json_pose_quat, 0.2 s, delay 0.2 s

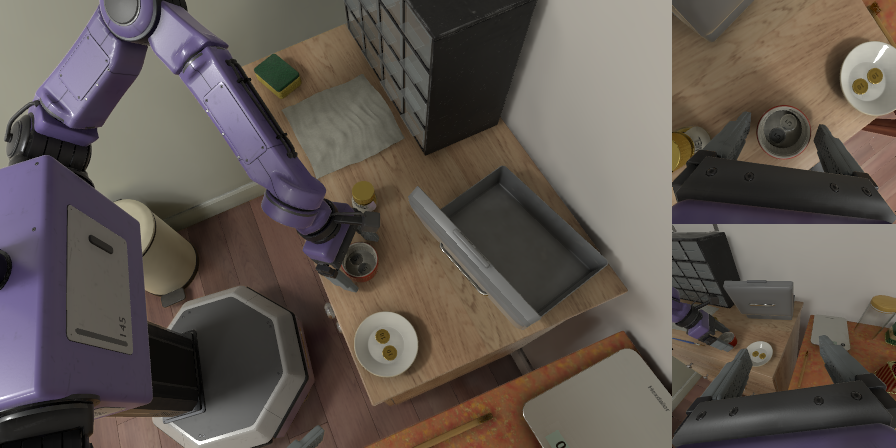R 423 -329 1054, 80 42 -44, 51 -85 12, 94. L 505 -28 850, 31 -24 -92, -62 -79 0, 89. Camera 500 -291 1581, -2 43 -90, 96 -25 -14
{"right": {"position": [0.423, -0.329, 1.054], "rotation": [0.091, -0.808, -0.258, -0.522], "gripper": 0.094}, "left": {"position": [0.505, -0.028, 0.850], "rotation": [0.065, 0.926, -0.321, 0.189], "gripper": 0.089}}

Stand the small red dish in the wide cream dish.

{"left": {"position": [0.504, -0.028, 0.857], "gripper": 0.055}}
